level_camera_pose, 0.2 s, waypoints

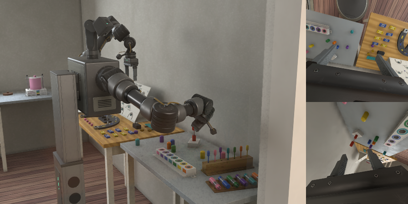R 234 507 1743, 3 53 85, -70 61 -36, 57. L -139 312 2131, 0 100 0, -45 0 90, 110. Base. Camera 734, 0 21 98, 100 2 0
R559627686503553585430561464057 L465578783500600500455500590110 B500500500

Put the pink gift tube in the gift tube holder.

R560635673500562579421548462033 B501500501
